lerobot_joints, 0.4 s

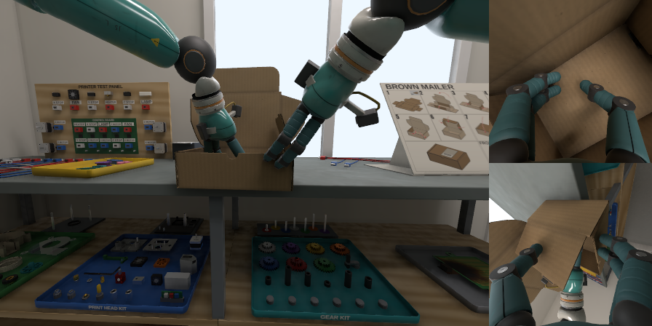R joints 97 68 -51 133 -127 70 102, 534 -56 890, 63 42 -65, -78 34 -53, 86, tips 0 -52 146, 12 51 147, -12 51 147. L joints 137 56 -106 101 -97 50 -51, 619 52 822, 43 -21 -88, -62 -78 -12, 28, tips 0 23 144, 12 -23 146, -12 -22 146. Torso joints 316. Base. Head 2 8. Camera 178 3 898, 99 3 -14, 3 -100 0
{"right_j1.pos": 96.8, "right_j2.pos": 67.7, "right_j3.pos": -51.2, "right_j4.pos": 133.0, "right_j5.pos": -126.7, "right_j6.pos": 70.3, "right_j7.pos": 102.4, "right_grip.pos": 69, "right_thumb_x.pos": 0.0, "right_thumb_y.pos": -52.4, "right_thumb_z.pos": 145.6, "right_index_x.pos": 11.5, "right_index_y.pos": 51.2, "right_index_z.pos": 146.5, "right_middle_x.pos": -11.5, "right_middle_y.pos": 51.0, "right_middle_z.pos": 146.9, "left_j1.pos": 137.4, "left_j2.pos": 56.1, "left_j3.pos": -105.9, "left_j4.pos": 100.8, "left_j5.pos": -96.6, "left_j6.pos": 49.5, "left_j7.pos": -50.7, "left_grip.pos": 22, "left_thumb_x.pos": 0.0, "left_thumb_y.pos": 23.0, "left_thumb_z.pos": 144.3, "left_index_x.pos": 11.5, "left_index_y.pos": -22.6, "left_index_z.pos": 146.4, "left_middle_x.pos": -11.5, "left_middle_y.pos": -22.3, "left_middle_z.pos": 146.1, "t1.pos": 316.2, "forward.pos": 0.0, "left.pos": 0.0, "turn_left.pos": 0.0, "pan.pos": 2.0, "tilt.pos": 8.0}

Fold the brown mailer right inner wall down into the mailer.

{"right_j1.pos": 105.2, "right_j2.pos": 60.5, "right_j3.pos": -54.3, "right_j4.pos": 114.5, "right_j5.pos": -103.0, "right_j6.pos": 72.3, "right_j7.pos": 79.9, "right_grip.pos": 69, "right_thumb_x.pos": 0.0, "right_thumb_y.pos": -51.7, "right_thumb_z.pos": 145.5, "right_index_x.pos": 11.5, "right_index_y.pos": 51.3, "right_index_z.pos": 146.5, "right_middle_x.pos": -11.5, "right_middle_y.pos": 51.3, "right_middle_z.pos": 146.9, "left_j1.pos": 136.4, "left_j2.pos": 55.1, "left_j3.pos": -106.6, "left_j4.pos": 100.2, "left_j5.pos": -97.5, "left_j6.pos": 49.2, "left_j7.pos": -50.2, "left_grip.pos": 31, "left_thumb_x.pos": 0.0, "left_thumb_y.pos": 32.1, "left_thumb_z.pos": 148.3, "left_index_x.pos": 11.5, "left_index_y.pos": -22.9, "left_index_z.pos": 146.5, "left_middle_x.pos": -11.5, "left_middle_y.pos": -24.2, "left_middle_z.pos": 148.0, "t1.pos": 315.7, "forward.pos": 0.0, "left.pos": 0.0, "turn_left.pos": 0.0, "pan.pos": 1.9, "tilt.pos": 8.0}
